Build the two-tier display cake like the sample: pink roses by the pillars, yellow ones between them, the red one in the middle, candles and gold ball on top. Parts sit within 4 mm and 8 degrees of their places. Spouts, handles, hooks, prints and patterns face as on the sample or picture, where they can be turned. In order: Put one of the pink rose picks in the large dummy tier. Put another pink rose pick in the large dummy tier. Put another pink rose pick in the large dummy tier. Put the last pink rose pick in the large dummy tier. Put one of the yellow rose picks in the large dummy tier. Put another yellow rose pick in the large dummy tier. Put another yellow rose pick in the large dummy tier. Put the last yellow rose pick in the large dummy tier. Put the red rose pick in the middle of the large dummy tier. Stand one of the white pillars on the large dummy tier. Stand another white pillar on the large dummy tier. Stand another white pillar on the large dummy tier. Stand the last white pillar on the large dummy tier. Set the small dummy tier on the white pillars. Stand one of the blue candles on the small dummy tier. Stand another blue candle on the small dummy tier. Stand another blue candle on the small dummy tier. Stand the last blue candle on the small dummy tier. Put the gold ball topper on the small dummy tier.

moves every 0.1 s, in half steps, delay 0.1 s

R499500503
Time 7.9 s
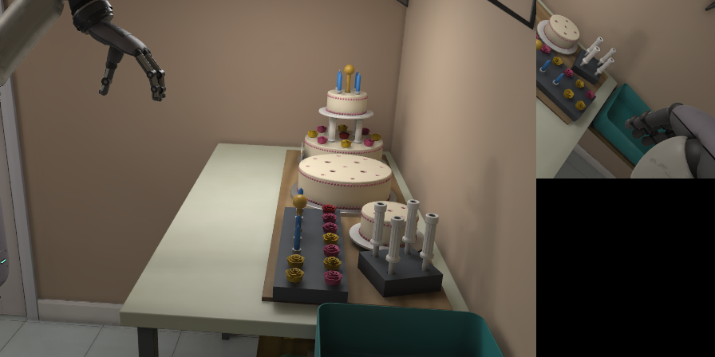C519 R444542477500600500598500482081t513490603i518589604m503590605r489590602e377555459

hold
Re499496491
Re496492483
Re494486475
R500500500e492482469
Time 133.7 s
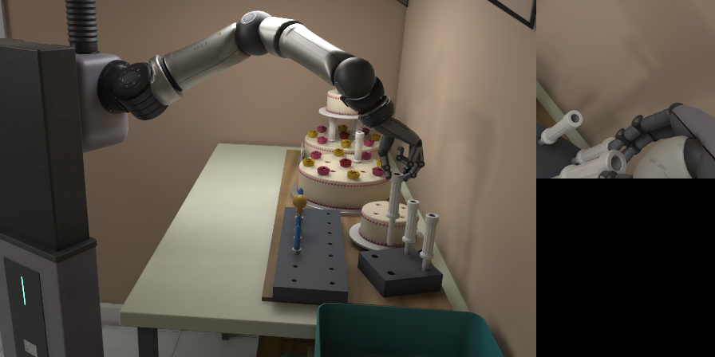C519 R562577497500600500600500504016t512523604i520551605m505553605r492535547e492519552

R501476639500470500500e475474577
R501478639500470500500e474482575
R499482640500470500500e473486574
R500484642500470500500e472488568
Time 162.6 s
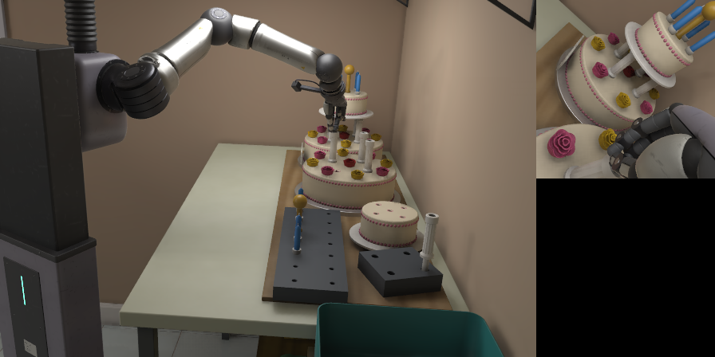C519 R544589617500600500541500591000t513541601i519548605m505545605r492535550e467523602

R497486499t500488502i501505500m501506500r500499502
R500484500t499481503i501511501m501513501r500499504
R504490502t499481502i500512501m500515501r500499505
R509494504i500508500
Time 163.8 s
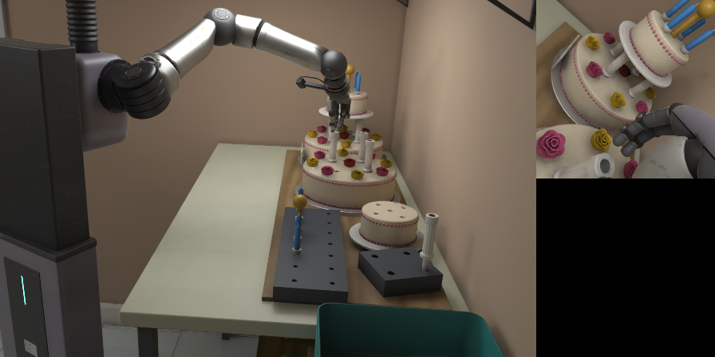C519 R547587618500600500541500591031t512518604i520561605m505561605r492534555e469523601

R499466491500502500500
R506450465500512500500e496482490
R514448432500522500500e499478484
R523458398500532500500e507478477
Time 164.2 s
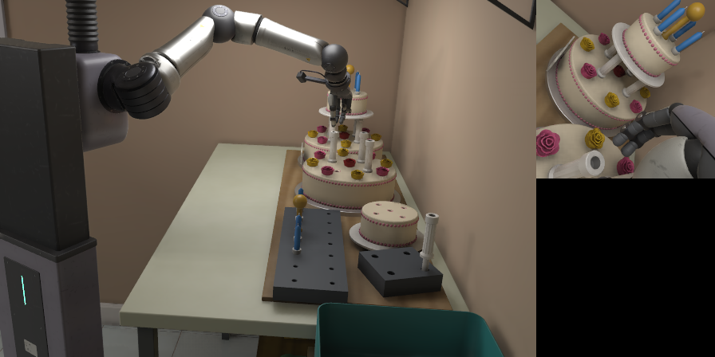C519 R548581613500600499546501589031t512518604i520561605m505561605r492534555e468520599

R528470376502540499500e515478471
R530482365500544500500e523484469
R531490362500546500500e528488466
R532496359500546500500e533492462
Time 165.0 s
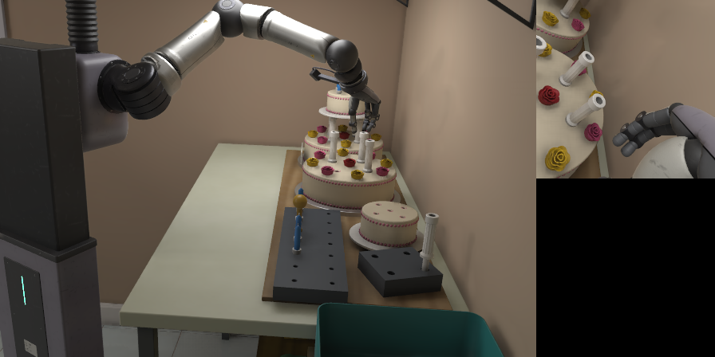C519 R559577569499600501582500557031t512518604i520561605m505561605r492534555e478517588

R532502359499544498500e545512448
R532504359497546499500
R532506359498546501500
R533506361500546500500
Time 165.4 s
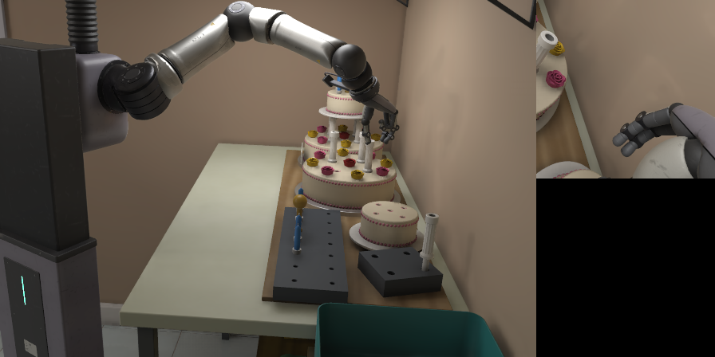C519 R564578546500600500594500534031t512518604i520561605m505561605r492534555e485519579

R533508361500546500500e547528432
R533508361499546498500e546534431
R532510359497546499500e544540427
R533512361499544498500e541544419
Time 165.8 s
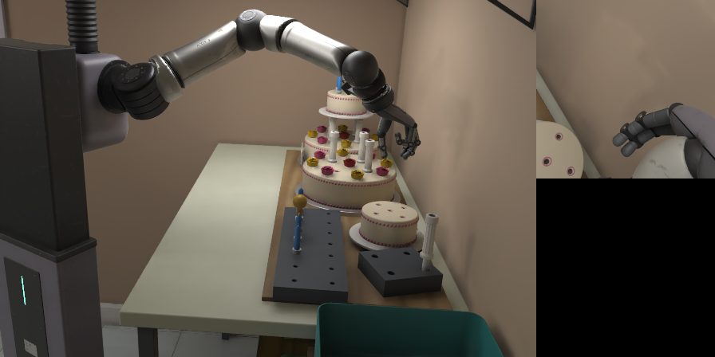C519 R570580523499600500600500509031t512518604i520561605m505561605r492534555e492524567

R533514361499544498500
R531518362499544498500
R531522366499544498500
R527530381500540500500
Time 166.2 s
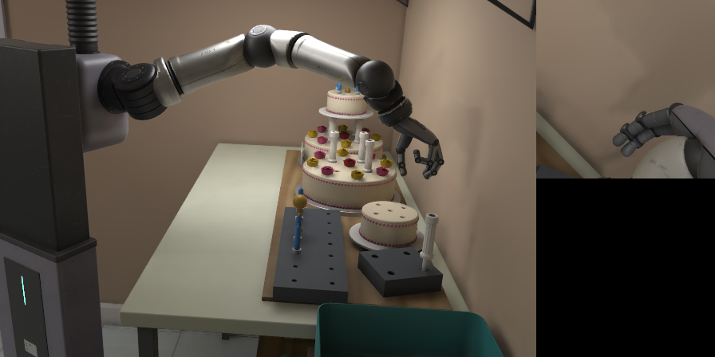C519 R575583501500600500599501484031t512518604i520561605m505561605r492534555e498532552

R522536401499532498500
R514540432499522498500
R507538462499514498500
R502524485
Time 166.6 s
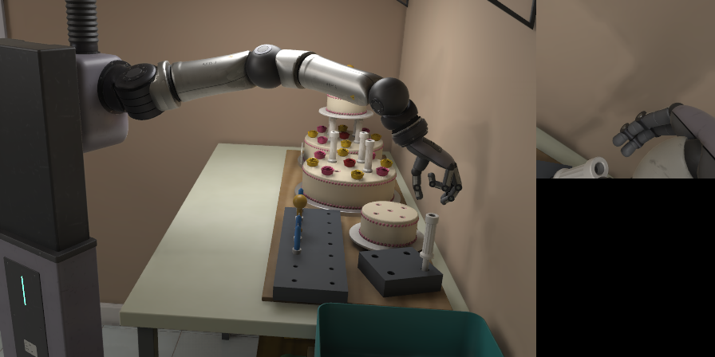C519 R578589487500600500595500470031t512518604i520561605m505561605r492534555e499539541

R500512496
hold
hold
hold
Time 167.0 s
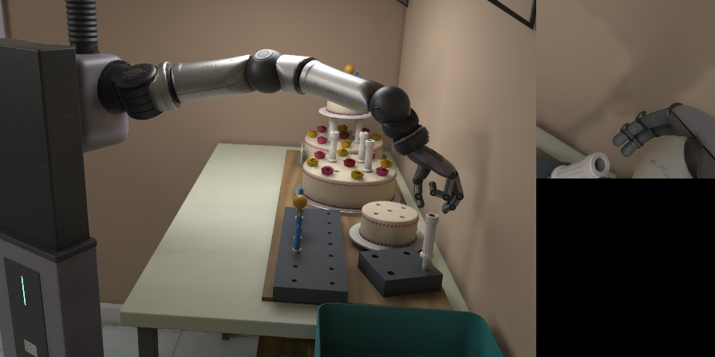C519 R578591486500600500595500468031t512518604i520561605m505561605r492534555e500540540

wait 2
R498498504
R499498506
hold
R498498504
hold
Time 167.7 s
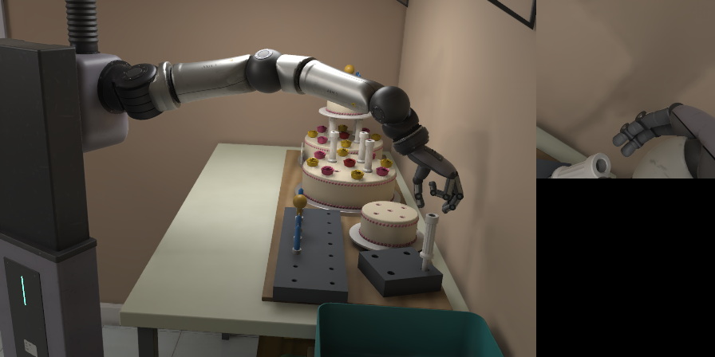C519 R579591487500600500595500468031t512518604i520561605m505561605r492534555e500540541

hold
R497510502
R497524502t500505500i500497500m500496500
R498532501i500496500m500495500
R498532501t500505500i500496500m500495500
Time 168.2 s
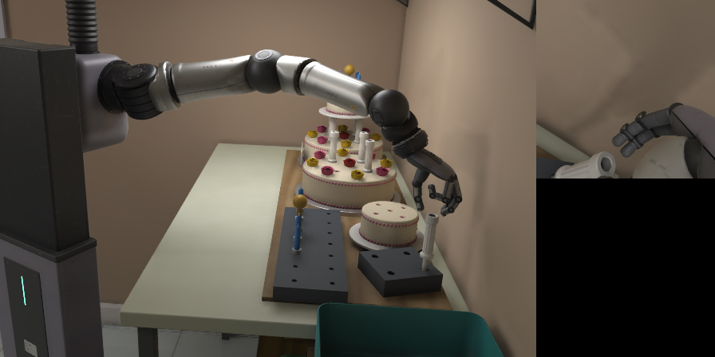C519 R578594487500600500595500468025t512521604i520559605m505558605r492534555e500541541

R498522501t500504500i500496500m500495500
Rt500504500i500496500m500495500
Rt500499500i500496500m499500500
Rt500501500i500501500m500499500
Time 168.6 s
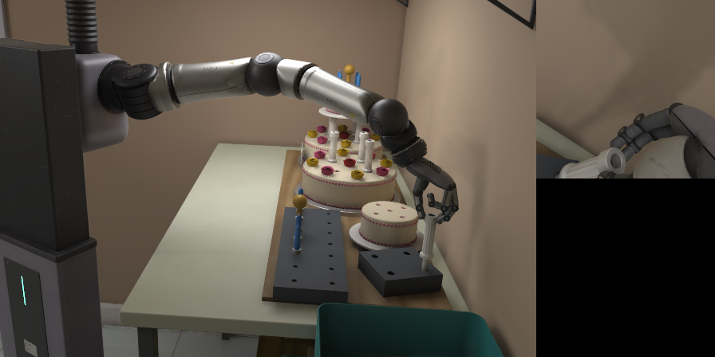C519 R578596487500600500595500468020t512522605i520555605m505554606r492534555e500542540

Rt501510497i499498499m500496498r500500499
Rt502519494i499494498m500492497r500500497
Rt502523492i499490497m499489495
Rt502520493
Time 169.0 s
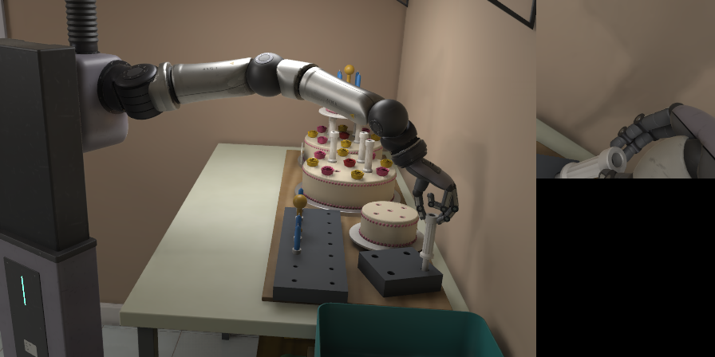C519 R578597487500600500595500468016t513526604i520555605m505554605r492534553e500542540

Ri498489497m500489495r500500498
Rr500500498
R498494501m500489496r500500498
R498480501
R498464501t501520493r500500498e499496503
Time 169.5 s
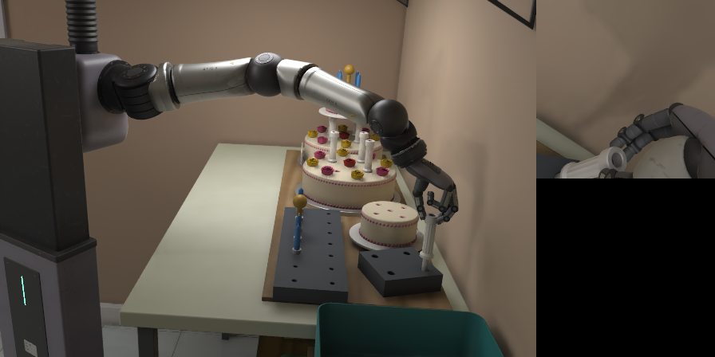C519 R578597487500600500595500468016t513525604i520555605m505554605r492534551e500542540

R498448504t501514496i499493498m500493497
R494434516500496500500r500501498
R488424536500488500500
R479424563500478500500t501514495r500501499
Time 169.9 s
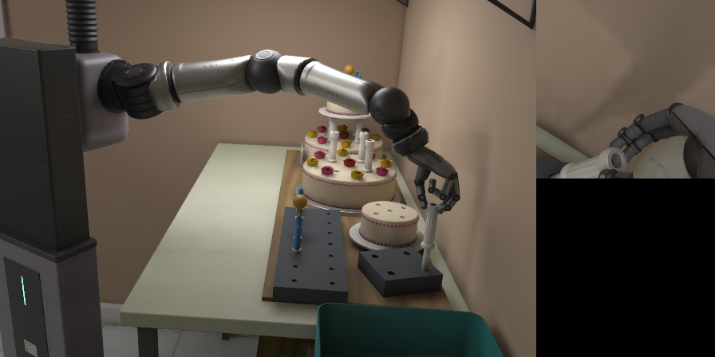C519 R578589488500600500595500469017t513525604i520554605m505553605r492534548e499538543

R469434593500468500500
R464448615500460500500e477440588
R460458627500456500500r500501499e472446591
R460466632500454500500t501516495i499492498m500492497
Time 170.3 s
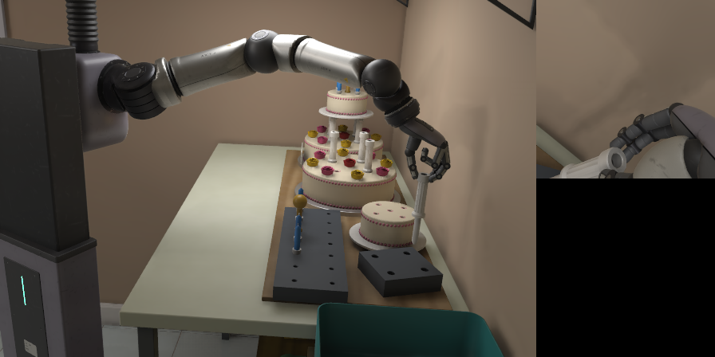C519 R574578502500600500599500487017t513525604i520554605m505553605r492535548e496528556

R460470632500454500500t501519494i499491497m500491496r500501499
R459474633500454500500t501521493i499490497m500490496
R458476631500454500500e460464571
R459478633501454502500
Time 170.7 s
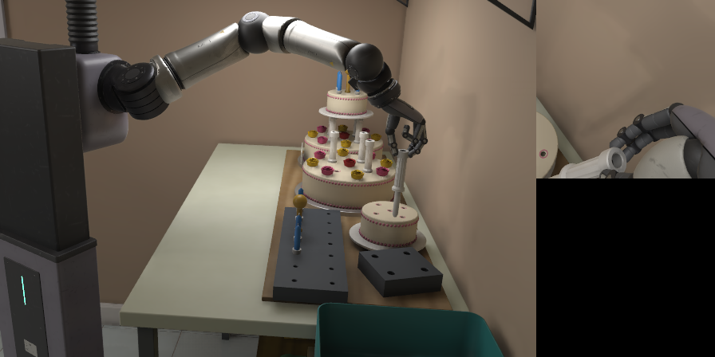C519 R568574524500600500599500513016t512525604i520554605m505554605r492536547e490520569

R460478632501454502500t503520493m500489495
R459480633501452502500
R459480633500452500500e454478555
R459480633500452500500e453484553
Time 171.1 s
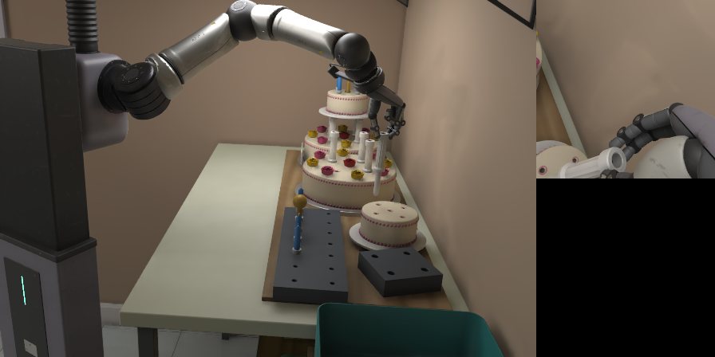C519 R562571546500600500592500538016t512525604i521554605m506554605r492536547e482515579

R459482633500454500500e455488552
R459484633500454500500e456490547
R459486633500454500500e456492542
R458488631501454502500e459496540
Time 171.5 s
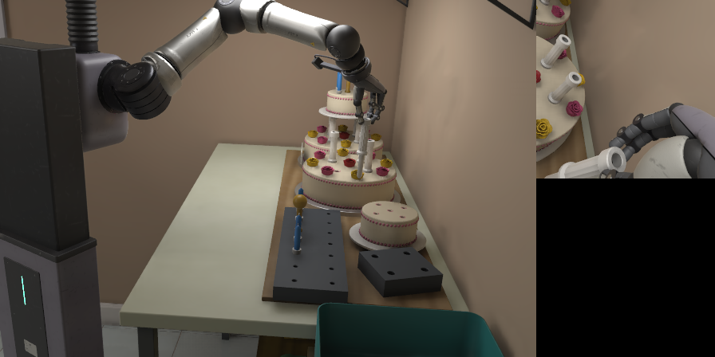C519 R556568567500600500579500561016t512525604i521554605m506554605r492536547e474514588

R459492630501454502500e463500535
R461502622500456500500e469504534
R466512607500462500500e476508529
R473522581502472499500
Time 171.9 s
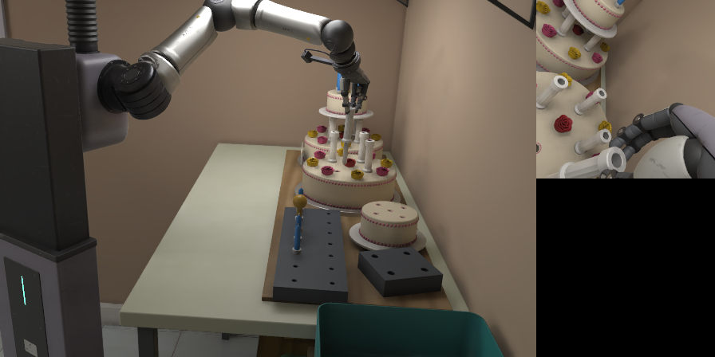C519 R550568588500600499561500579016t512525604i521554605m506554605r492536547e469514594

R483528551502482499500
R490526525
R494518509500496500500
hold
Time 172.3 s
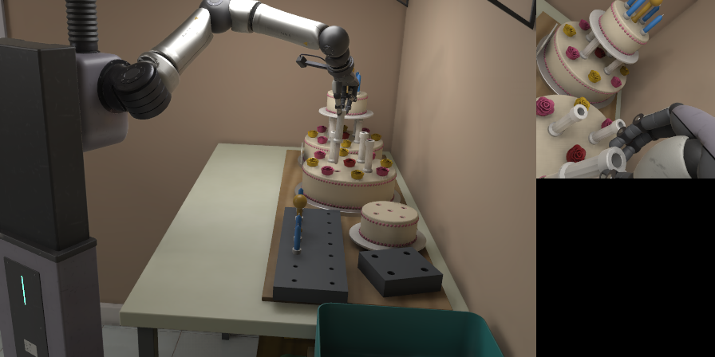C519 R548572597500600500553500585016t512525604i521554605m506554605r492536547e468515596

Rt504520493m499489495
R497498499
hold
hold
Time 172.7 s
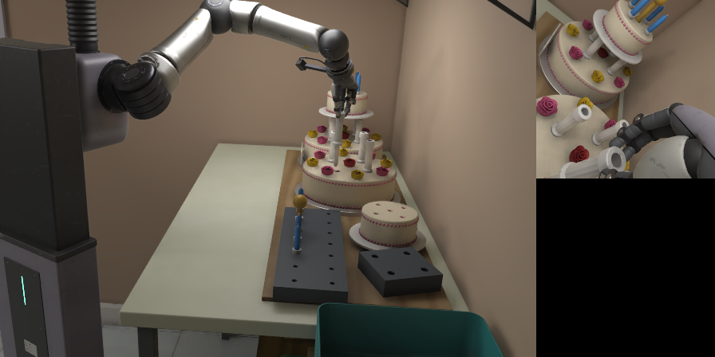C519 R547573597500600500552500585016t513525604i521554605m505553605r492536547e468516596

Rt502514496i498493498m499492497
hold
R498496497
Rm500493497
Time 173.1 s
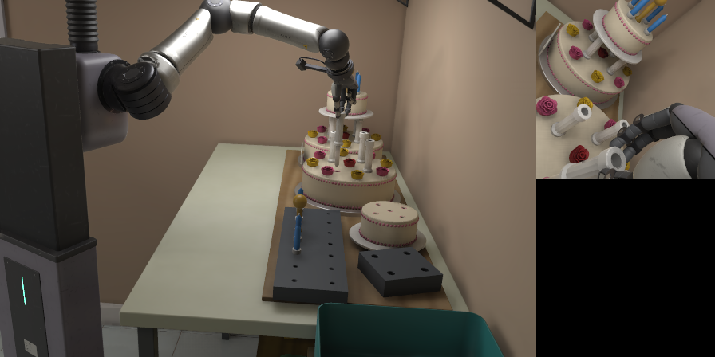C519 R547573597500600500552500585017t514525604i520554605m505553605r492536547e468515596

hold
R497498499
hold
Rt500515495
hold
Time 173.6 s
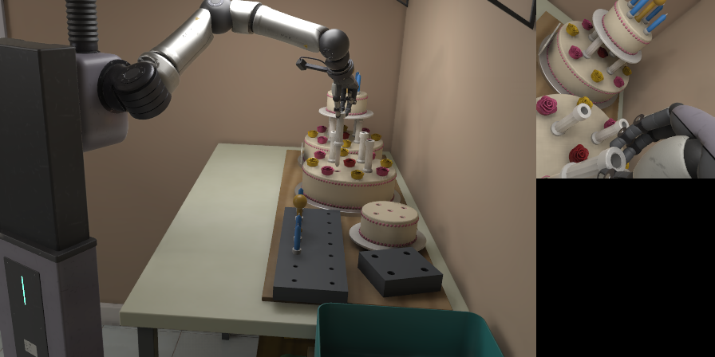C519 R547573597500600500552500585017t514525604i520554605m505553605r492536547e468515596

R497506499
R496514498
R496518498
R499518498
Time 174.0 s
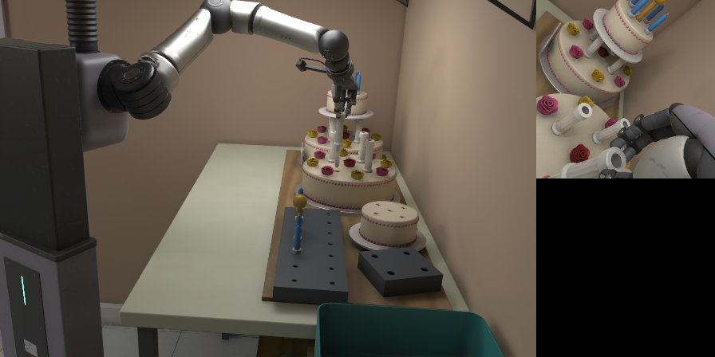C519 R547574596500600500552500585017t513525604i520554605m505553605r492536547e468516596

R500516500
R498514501
R498510501
hold
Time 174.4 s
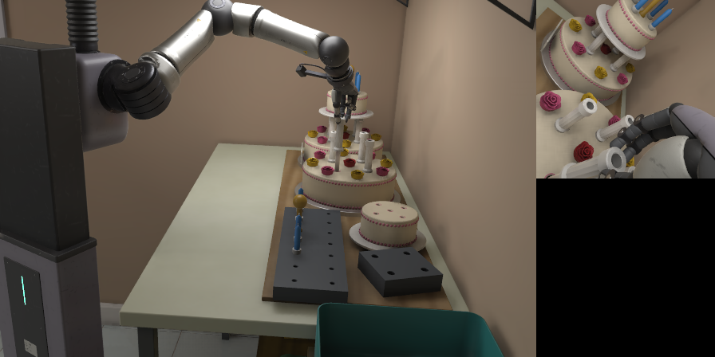C519 R548577596500600500553500585017t513525604i520554605m505553605r492536547e469517596

R497500499
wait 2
R497506499t501521492i498489496m500489495
R497512499t502526489i498486495m500487494
R498518501t502527489i498485495m500486494
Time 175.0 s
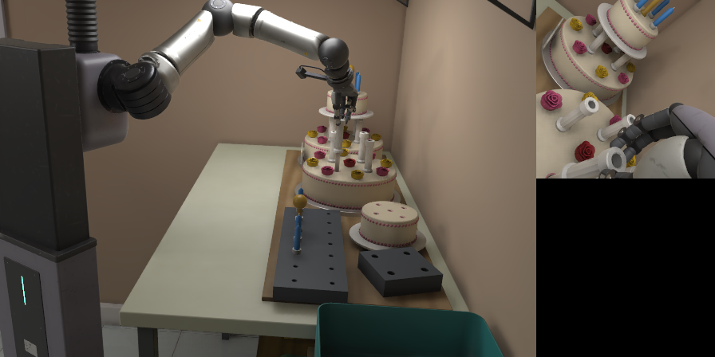C519 R548578596500600500552500585016t512525604i519554605m505553605r492536547e469517596

R500522500t504531486i498484494m500484493e508514505
R500522500t505534483i497482493m499482491
Rt506538479i497481492m498480490
hold
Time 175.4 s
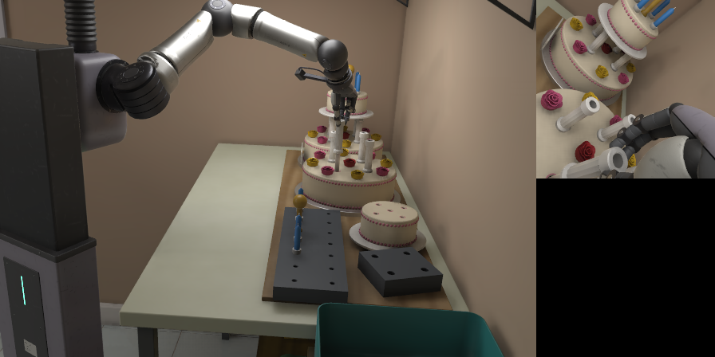C519 R547579596501600500552499585015t510526604i519553605m505553605r492536547e470518597

hold
hold
hold
R497510499t504520493i498490497m498489496
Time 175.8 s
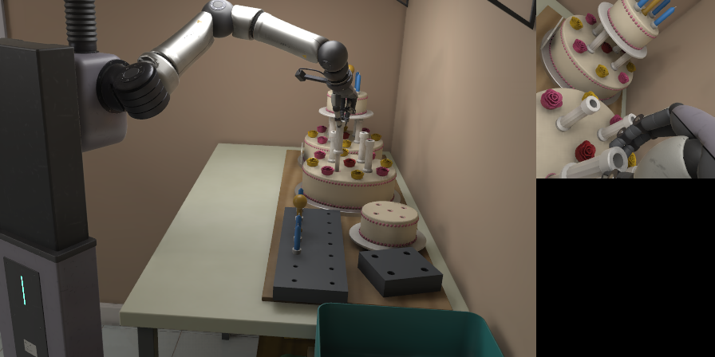C519 R548579596501600500552499585015t510526604i520553605m508554605r492536547e470518597

R497504499t501500500i499500500m500499500
R497502499t501498500i500502500m500501500
R498500501t501498500i500503500m501503500
R498498501t501497500i500504500m500504500
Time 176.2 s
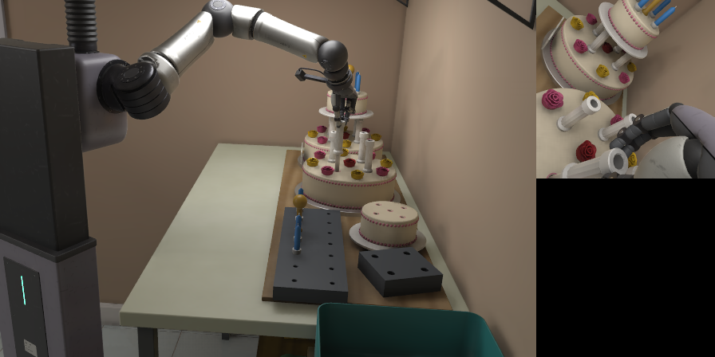C519 R547579596501600500552500585019t509523604i520554605m507555605r492536547e469518597

R498494501t501495500i500506500m500505500r500499502
R496482500t502496500m499503500r500498505
R496470500t503505501i500497501m498494500r500498508
R496470500t502505501i500497501m498494500r500499507
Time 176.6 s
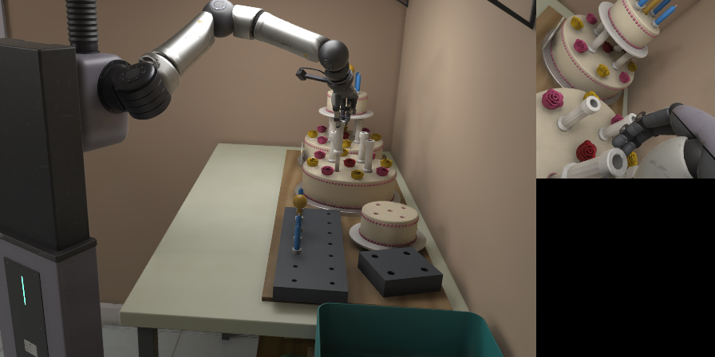C519 R548578596500600500553500585028t511519604i520560605m507559605r492534550e469517596

Rt501506500i500496500m499494500
R497490499t500506500i500494500m500494500
Rt500506500m500495500
Rt500505500i500495500m500496500
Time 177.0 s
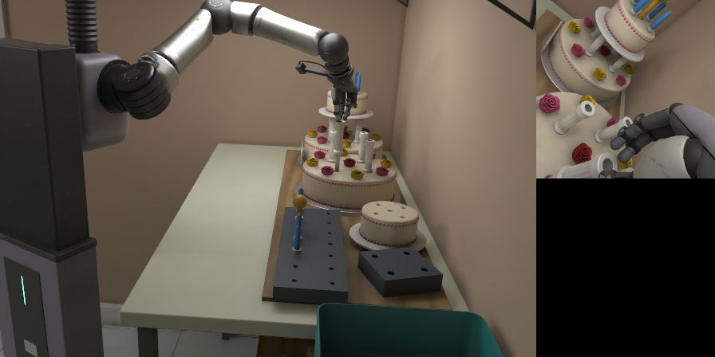C519 R547575596500600500552500585014t512526605i520554606m506551606r492534556e468516596

Rt501504499m500497499
Rt502515495i499492498m499492497r500500498
Rt500505498i499497499m500497499r500500499
Rt501510496i499495498m500496498r500500498
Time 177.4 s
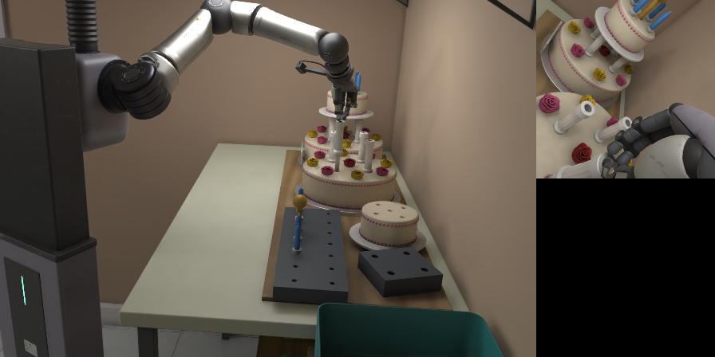C519 R547575596500600500552500585000t514536603i520547605m505544604r492534555e468516596

Rt499494502i500501501m500503501r500500501
R497498499
R495500496
R494506494
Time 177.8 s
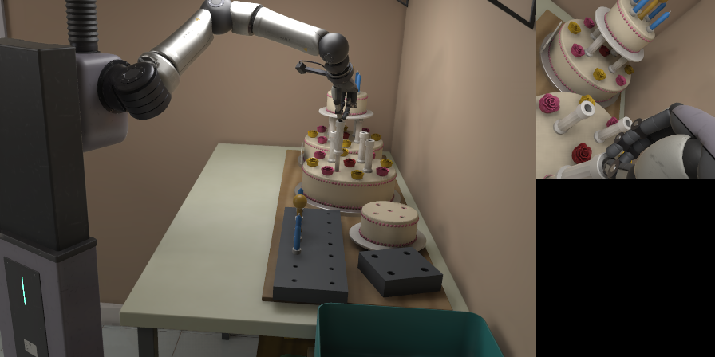C519 R547575596500600500552500585003t513532604i520547605m505547605r492534555e468516596

R495518496
R498530497e508514505
R499540498e511520507
R502554499
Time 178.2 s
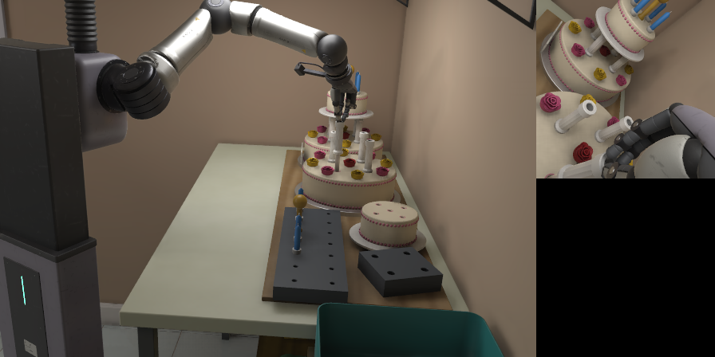C519 R547576596501600501552499585003t512530605i519545604m505546604r492534555e469516596

R503562501i501504501m500502501
R503562501
R501558502t501503499i502506502
R501548502t501504499i502507502m501503502
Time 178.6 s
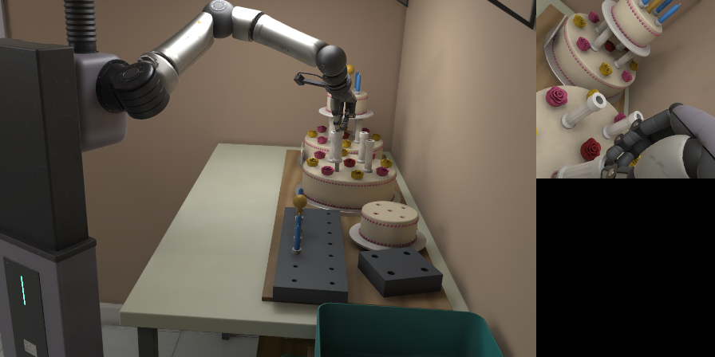C519 R547583596501600501552499585004t512529605i519544604m505546604r492534555e470519597

Ri502507503
Ri502507503m501503502
Rt501503499i502507503
Ri501507502m500503502
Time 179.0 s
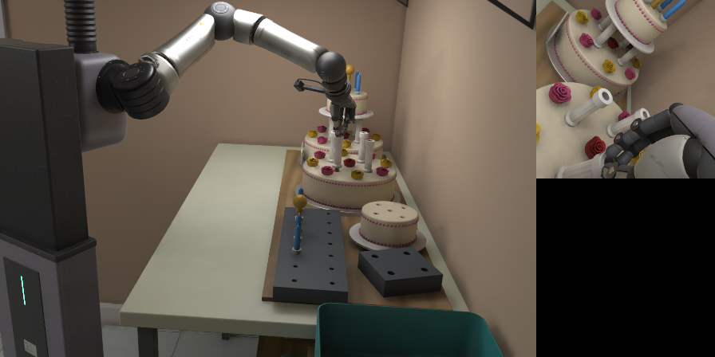C519 R547585596501600501552499585003t513531604i520546605m506548605r492534555e471520597

Rt500502500i501507502m500502502
R499520498
R502526499t499499501
R500532500
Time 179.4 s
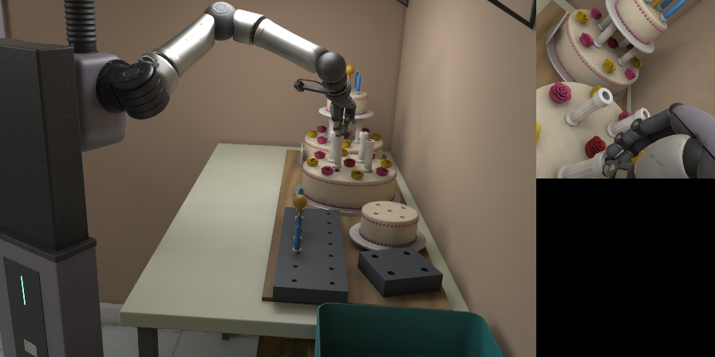C519 R547586596501600501552499585002t513533604i520548605m506548605r492534555e471520597

R500536500t499498500m500501501
R500536500t499497500
R502532499
hold
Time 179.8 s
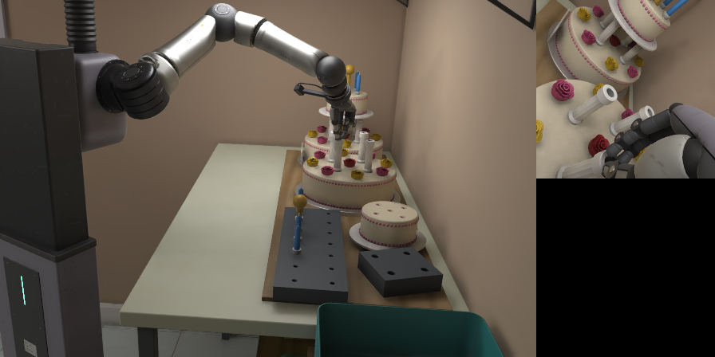C519 R547588596501600501552499585004t513531604i520548605m506548605r492534555e472520597

hold
Rm499501501
Rt500501500
hold
R499518498
R497510499
R497502499e497504507
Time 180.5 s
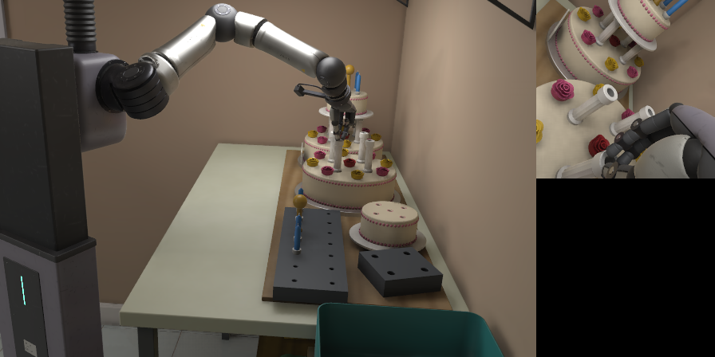C519 R547588596501600501552498585004t513531604i520548605m505548605r492534555e472520597

R497496499m501501501
R498486501t500491500i502515500m501510500
R497472502t500483500i501524499m501520500
R498460494497498499500t500476500i499526497m500524499
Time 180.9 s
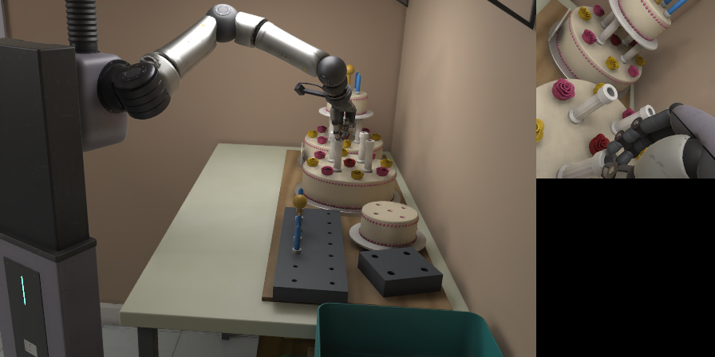C519 R547587596500600500552500585016t513527605i521557606m505553606r492534555e471520597

R503458479494496499500t500473500i498521499m500524499
R510468463487492499500t500477500i499513500m500520499
R517486452482490497500
R520500445476486496500t500493499i500503500e522516491
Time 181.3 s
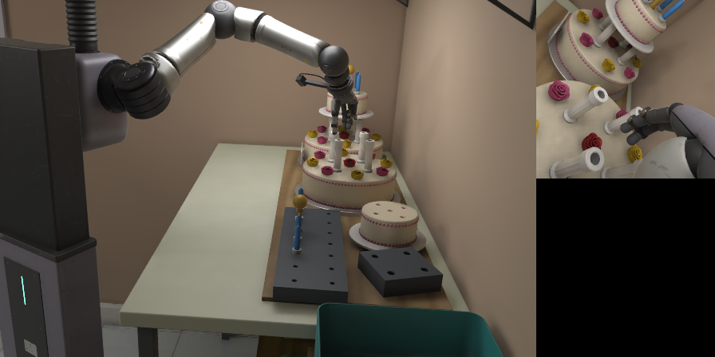C519 R548581593501600496550503586074t513497605i520583605m506582605r492534555e472518595

R520512445473482496500e525524494
R518516446471482495500
R516520447469480496500
R517520449470480498500
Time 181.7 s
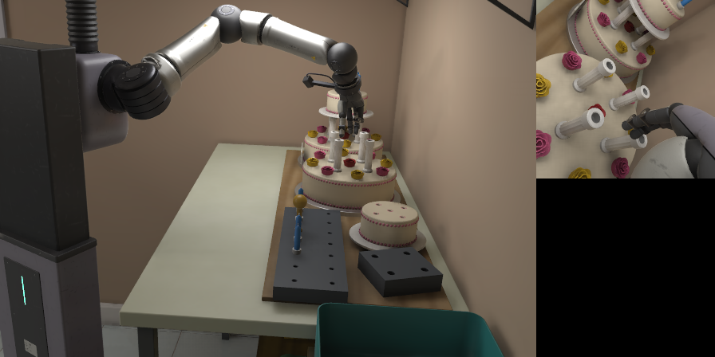C519 R552583583504598481542515589080t513493604i520585605m506586605r492534555e476522594

R516522450470478498500
R515522453468478499500
R513522454469478500500
R514522455469478500500
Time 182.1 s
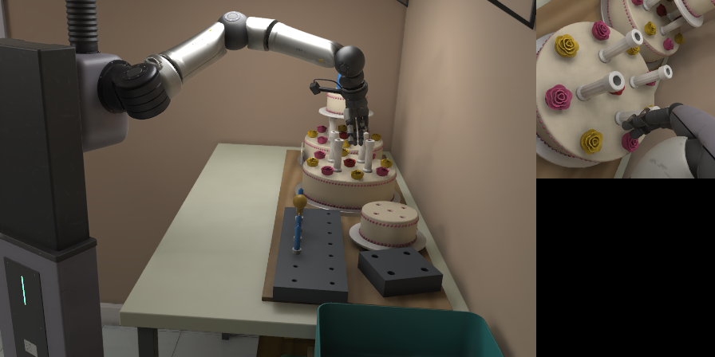C519 R555587575508594465531531590080t513493604i520585605m506586605r492534555e479526593

R514524455471478502500
R514526458471476502500e522538498
R514526458472478504500
R512528459472476504500
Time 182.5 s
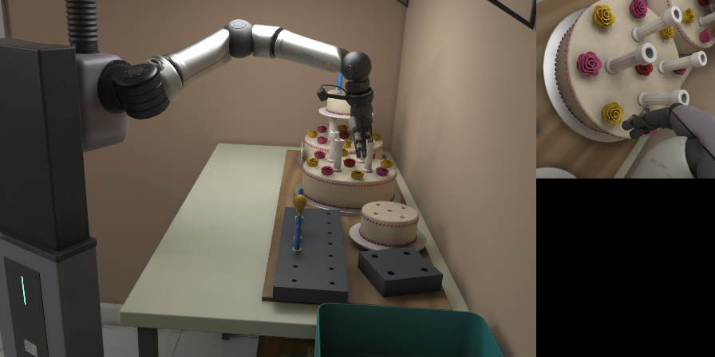C519 R558591567512587452519546587080t513493604i520585605m506586605r492534555e483531593

R512530459472476504500
R512534459473476505500
R511538462473476505500
R510542463472478508500
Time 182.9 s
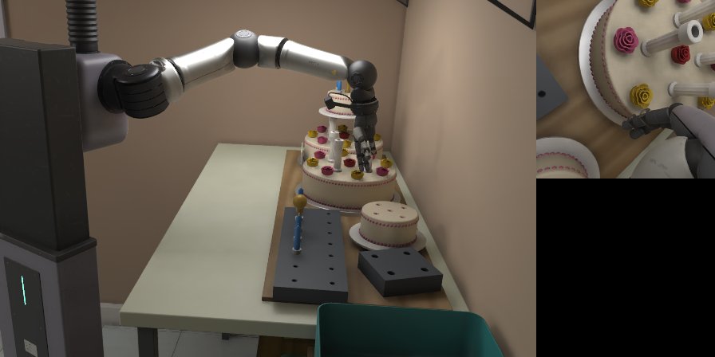C519 R560596560517579440506559580080t513493604i520585605m506586605r492534555e486537591

R509546466472478508500
R508552471473478510500
R507558474475478509500e514558496
R504562481476478511500
